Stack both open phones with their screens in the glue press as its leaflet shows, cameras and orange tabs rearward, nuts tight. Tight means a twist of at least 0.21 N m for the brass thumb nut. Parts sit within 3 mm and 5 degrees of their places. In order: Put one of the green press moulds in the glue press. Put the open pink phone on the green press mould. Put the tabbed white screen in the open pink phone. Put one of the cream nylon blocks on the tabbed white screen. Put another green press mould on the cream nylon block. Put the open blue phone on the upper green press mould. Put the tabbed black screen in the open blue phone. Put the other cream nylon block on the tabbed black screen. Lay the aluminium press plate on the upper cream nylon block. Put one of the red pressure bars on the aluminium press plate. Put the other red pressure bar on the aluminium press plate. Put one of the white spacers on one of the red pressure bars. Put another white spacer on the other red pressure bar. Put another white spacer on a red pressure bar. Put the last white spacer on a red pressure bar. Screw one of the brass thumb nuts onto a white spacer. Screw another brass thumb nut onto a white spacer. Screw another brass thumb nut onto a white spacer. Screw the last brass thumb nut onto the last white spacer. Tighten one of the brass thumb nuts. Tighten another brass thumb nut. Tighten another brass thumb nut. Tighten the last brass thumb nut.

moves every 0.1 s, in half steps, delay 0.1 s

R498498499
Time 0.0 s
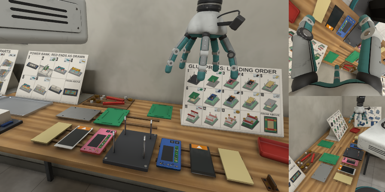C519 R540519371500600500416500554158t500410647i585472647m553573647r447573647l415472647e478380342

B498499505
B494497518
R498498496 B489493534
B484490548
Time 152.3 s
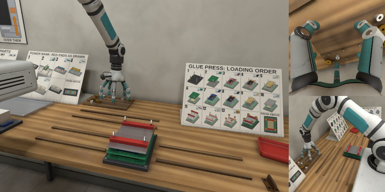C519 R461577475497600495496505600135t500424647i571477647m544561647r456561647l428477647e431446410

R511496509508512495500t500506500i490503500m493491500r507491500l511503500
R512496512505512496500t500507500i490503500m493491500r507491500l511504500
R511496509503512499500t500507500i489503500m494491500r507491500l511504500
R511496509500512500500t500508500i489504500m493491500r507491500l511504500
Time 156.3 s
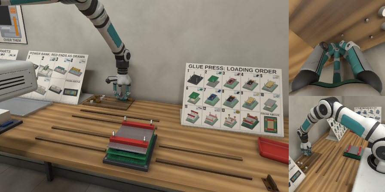C519 R469584488500600500518500598010t500488648i512496647m508511647r492511647l488496647e434459415

R501488498
R501480498
R501476498
R498482499
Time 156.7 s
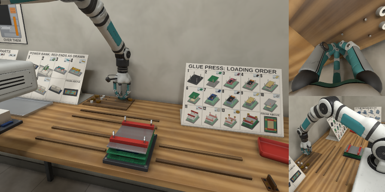C519 R469582488500600500518500598010t500488648i512496647m508511647r492511647l488497646e434458415

R499492497
hold
hold
R500474496
R502446492
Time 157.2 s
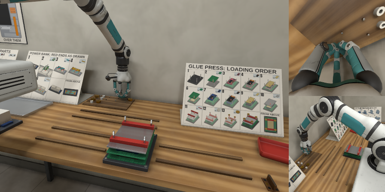C519 R469580488500600500518500598010t500488648i512496647m508511647r492511647l488497646e434457414

R509422473
R517414452i486507491l515503491
R528422430
R535442411500500500500
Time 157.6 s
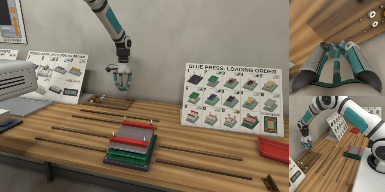C519 R471565483500600500518500598010t500488648i512496647m508511647r492511647l488497646e433444408

R537462399
R539476395
R540486394
R540494394
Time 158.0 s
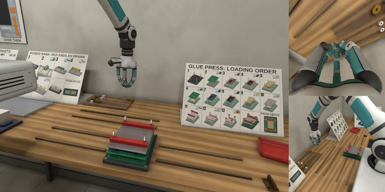C519 R480556461500600501518499598010t500488648i512496647m508511647r492511647l488497646e435430395

R540498391i486507491r512486489
R540498391
R541498392
R540500394
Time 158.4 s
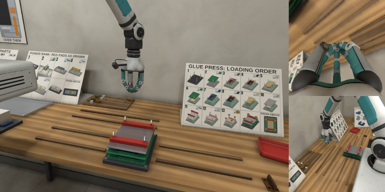C519 R489555438500600501518499598010t500488647i512496647m508511647r492511647l488497646e438423383

R539500393
R539498393
R539498395
R537500396
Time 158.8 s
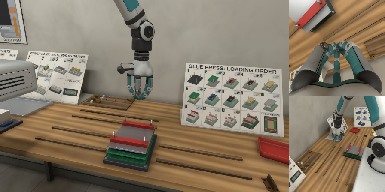C519 R498555414500600501518499598010t500488647i512496647m508511647r492511647l488497646e441419372

R535498402
R533498410
R525498427
R517498447
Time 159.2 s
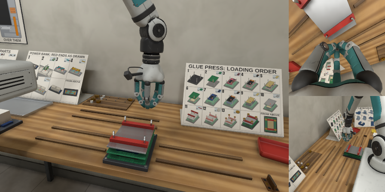C519 R506556392500600501518499598010t500488647i512496647m508511647r492511647l488497646e444418362

R509500473
hold
hold
Ri486508491m489485489r512486489l514502491
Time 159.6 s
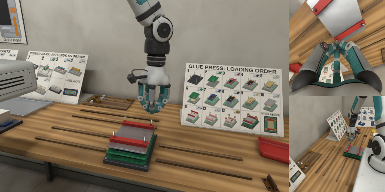C519 R509556385500600500518500598010t500488647i512496647m508511647r492511647l488497646e446418359

R498498499
hold
R498508499
R498526499
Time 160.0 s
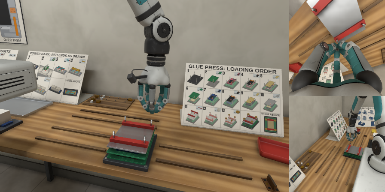C519 R509556385500600500518500598010t500488647i512496647m508511647r492511647l488496646e446418360

R498534499
R498526499
R498518499
R498512499
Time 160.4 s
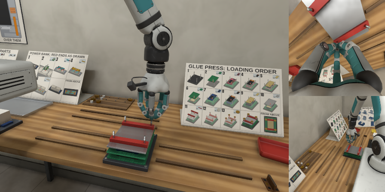C519 R509562385500600500518500598010t500488647i512496647m508511647r492511647l488496646e449420361

R497514498
R498518499
R498520499
R498520499
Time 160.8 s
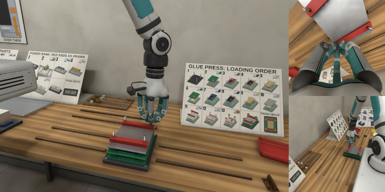C519 R509566385500600500518500598010t500488647i512496647m508511647r492511647l488496646e451422362

R498516499t500507496i493504496m494492495r506493495l507501496
R498516499t500501500i500500501m500500501r500500501l500500501
Rt500499500i501500500m500501500r500501500l499500500
Rm500500499
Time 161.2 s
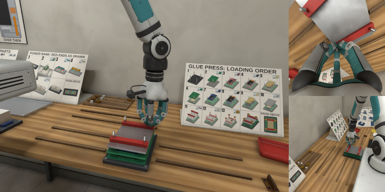C519 R508569385500600500518500598012t500488648i513496647m508512648r491512648l487496646e453424362

Rt500499499i501500499m500501499r500501499l500500499
Rm501501500r499501500l499499500
Rt500495500i505499500m503504500r497504500l495498500
Rt500490499i509497499m505507500r495506499l491497500
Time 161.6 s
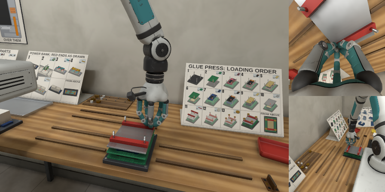C519 R509569385500600500518500598015t500486647i515495647m509513647r490513648l486496646e453424363

Rt500493499m506508499r497504499l493498500
Rt500497499i504498500l497499500
Ri500500501m500501500
Rm499498500r500499500
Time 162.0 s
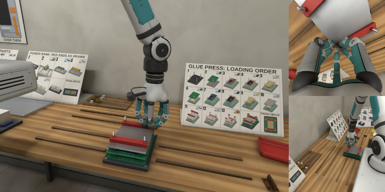C519 R509569385500600500518500598030t500478646i522493646m514520646r487518647l479494646e453424363

Ri498501500
Rm499498500
hold
hold
R497476501t500503500i497501500m499498500r502498500l502500500
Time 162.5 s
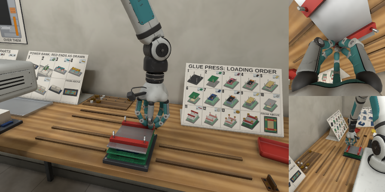C519 R509569385500600500518500598027t500478646i520494647m513517646r487517646l479494646e453424363

R493454508500496500500t500504500i496501500m497497500r503497500l504501500
R474456536500484500500t500501500i499500500m499499500r501499500l501500500
R451472566500472500500t500504498i494502497m496495497r504495497l506502497
R438486589500464500500t500501500i499500500m500499500r501499500l501500500
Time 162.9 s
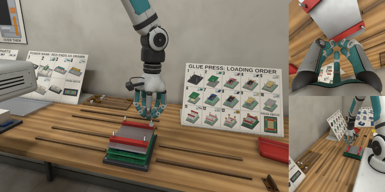C519 R505562391500600500509500600021t500481646i517494646m511515646r489515646l482494646e448420363

R432494599500462500500t500501500i498501500m499499500r501498500l501500500
R429498600500462500500t500504498i494502497m497496498r503495497l505502498
R430498598502462501500t500509496i488504493m492490494r508490493l512504494
R432498599502462501500t500498501i502499501m501502501r499502501l498499501
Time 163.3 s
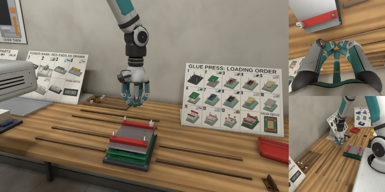C519 R490561412500600499480501598013t500485645i512496644m509512645r492510644l486495644e440419372

R432498599502464501500t500499500i500500501m500499500r500500501l499500500
R430498598502464501500t500496502i506498503m503504503r496505503l495499503
R430498598502462501500i504499502
R432498599502462501500
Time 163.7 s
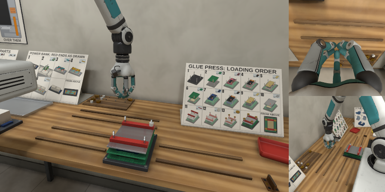C519 R475560435500600499453501588014t500484645i513496645m509512645r492511645l485495645e433420382

R432498599502462501500t500499501r499502501
R432498599502462501500
R430498598502462501500
R433500597502464501500
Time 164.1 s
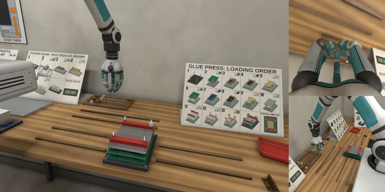C519 R459560458500600500429500571018t500483647i516495646m510514647r490514646l484495646e427424393

R435504594502464501500
R438512589502466501500
R442522582502468501500
R452536569502474501500
